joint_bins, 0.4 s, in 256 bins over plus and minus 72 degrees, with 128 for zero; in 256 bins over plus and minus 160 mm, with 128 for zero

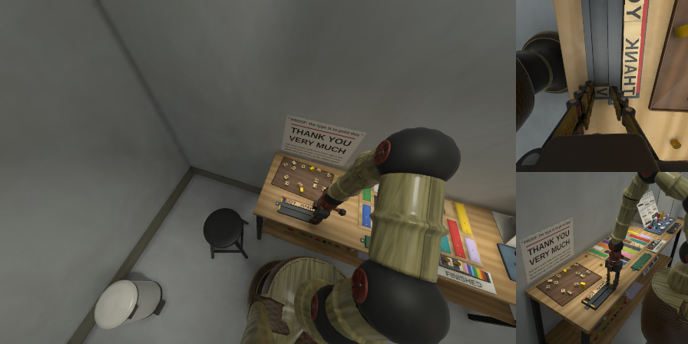R joints 1 13 44 112 1 11 -89, 417 -8 39, 0 0 -100, 100 -7 0, 33. Torso joints 257. Base. Camera 45 209 956, 53 14 -84, 26 -96 0

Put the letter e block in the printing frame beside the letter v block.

127 123 125 130 127 134 136 64 128 128 128 128
